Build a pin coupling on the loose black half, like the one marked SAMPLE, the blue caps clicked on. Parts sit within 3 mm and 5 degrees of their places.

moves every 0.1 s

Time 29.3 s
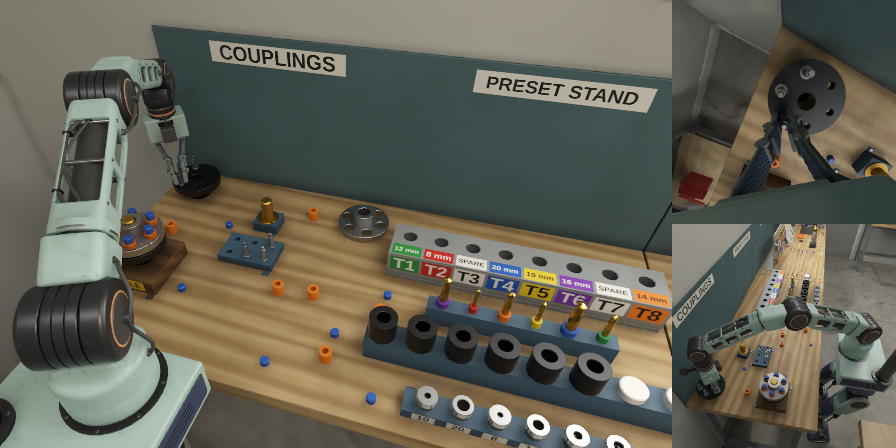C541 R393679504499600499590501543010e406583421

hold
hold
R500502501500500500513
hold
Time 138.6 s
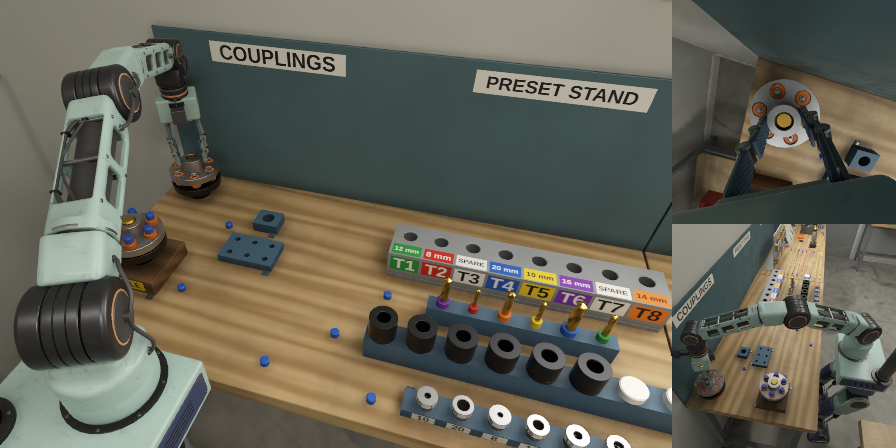C541 R401669512498600506596500526053e407582420

R500499499
R499499499
R499499499
R499499499
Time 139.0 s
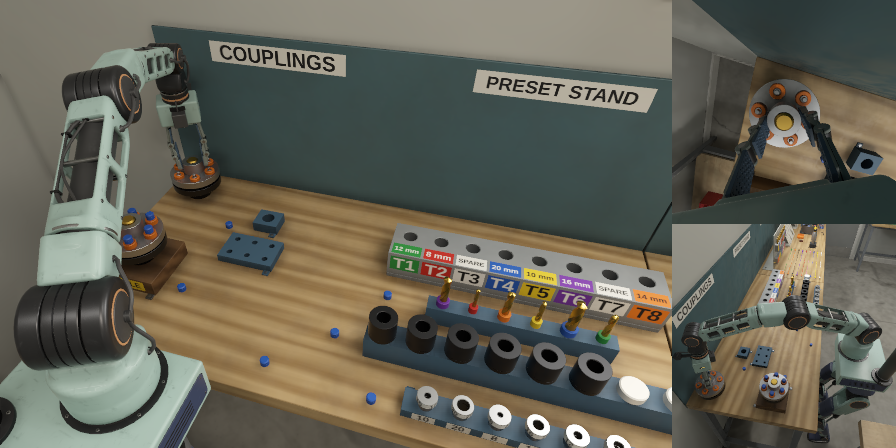C541 R401671512498600507596500526053e407583421

R499499499
R500501499
R500503499
R499506499
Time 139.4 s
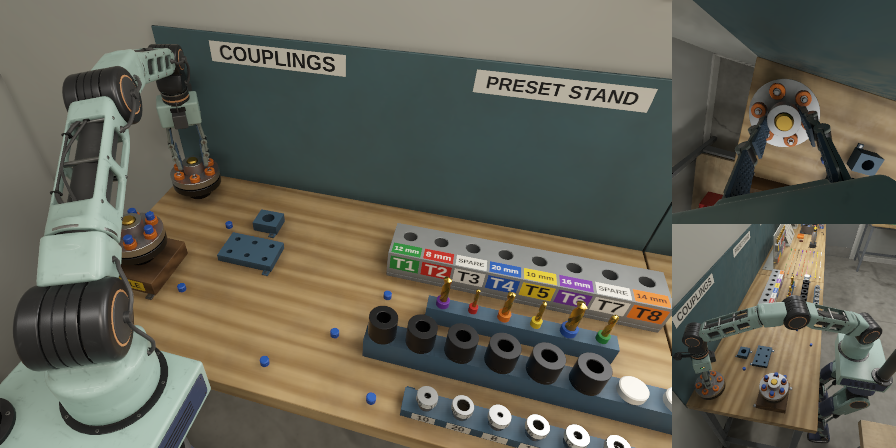C541 R401671512497600507596501527053e407583421

hold
hold
R500496500500500500500
hold
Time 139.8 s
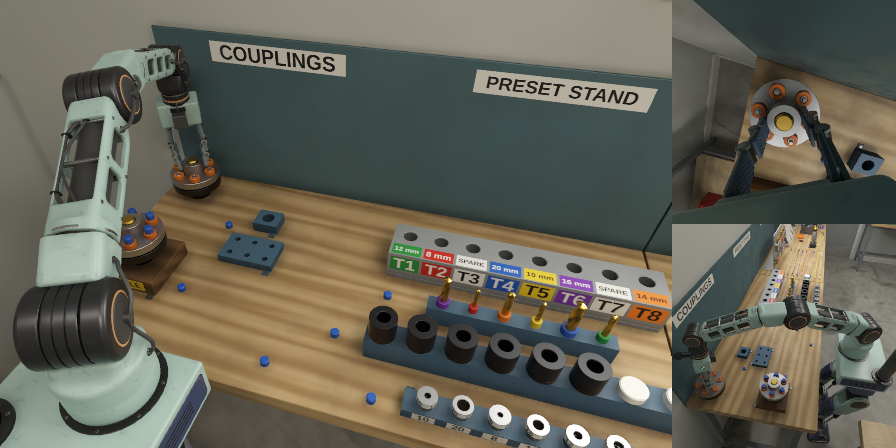C541 R401671512497600507596501527053e407583421

hold
hold
R500495499
hold
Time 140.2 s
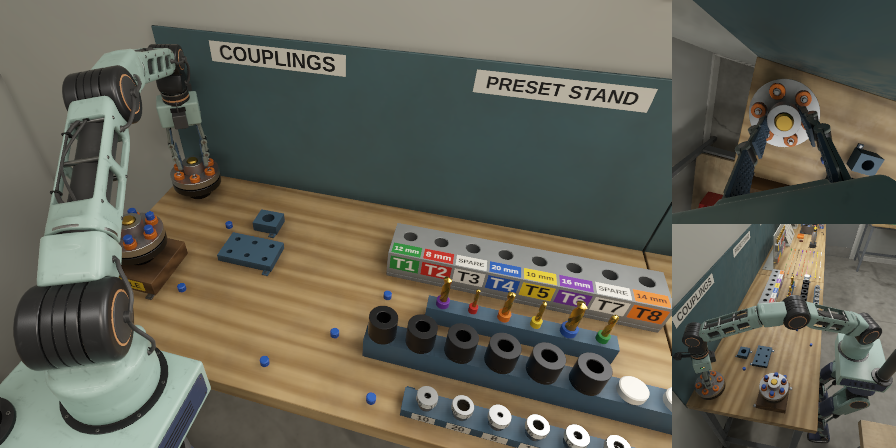C541 R401671512497600507596501527053e407583421

hold
hold
R500494499
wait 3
R500499499500500500511
hold
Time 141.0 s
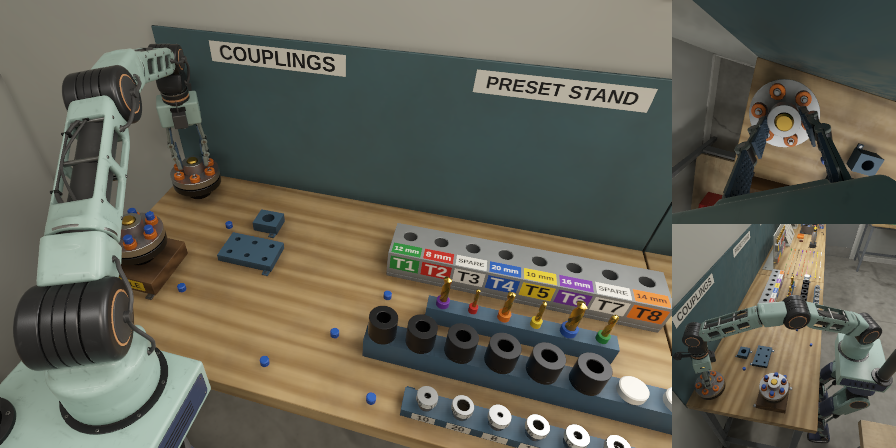C541 R401671512497600508596501527057e407583421

hold
hold
hold
R500495499
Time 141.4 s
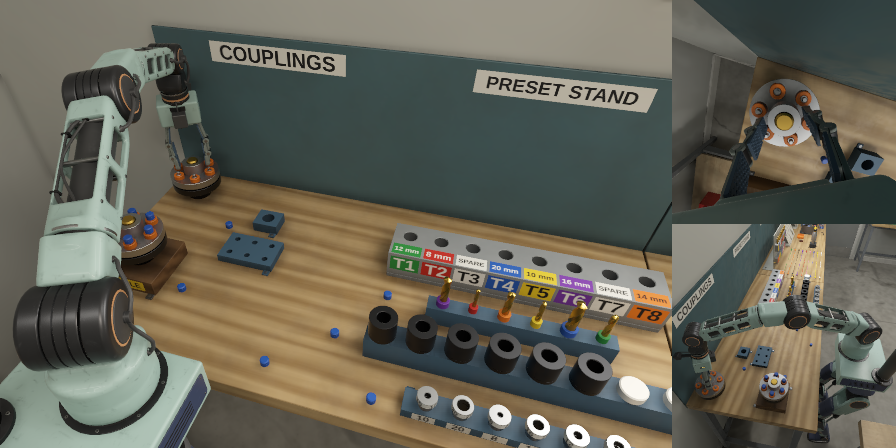C541 R401671512497600507596501527064e407583421

R500487498
R505480492501500500500
R512478483502501500500
R519487474502502501500
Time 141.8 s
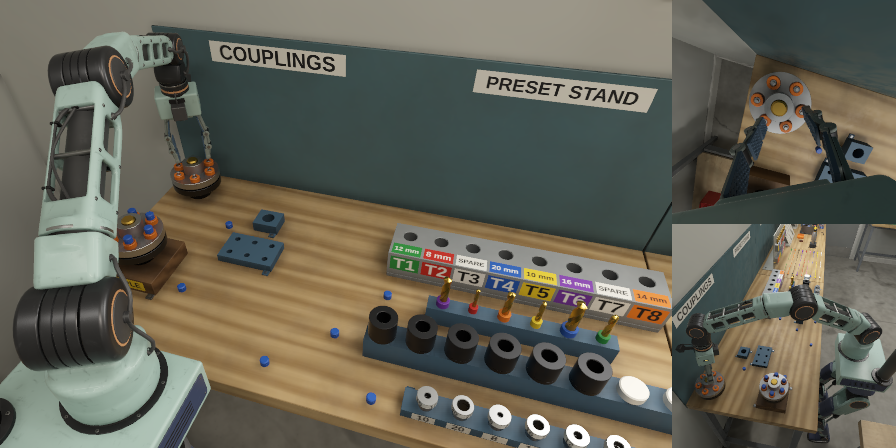C541 R405662507497600510597500526064e408573416

R525502466502502501468
R527515462502502501500
R527521462503502501500
R525525464503502500500
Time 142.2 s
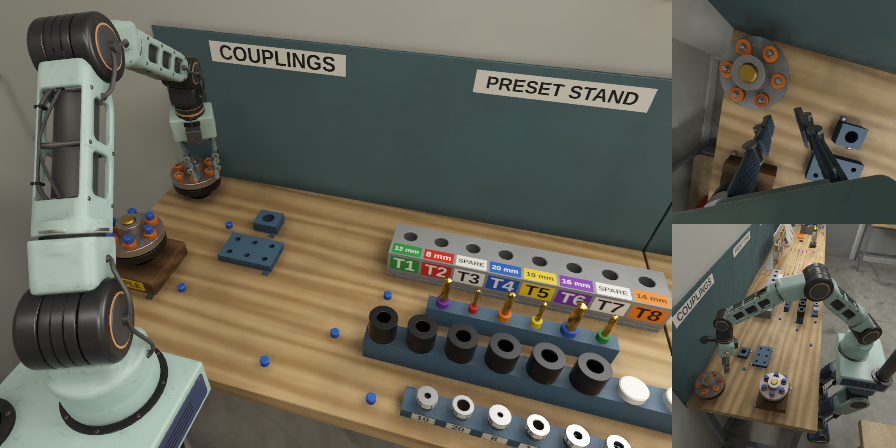C541 R416669491496599515597501523032e413558405

R524527466502502500500
R522528468502502501500
R520527472502503501500
R516524477502502500500
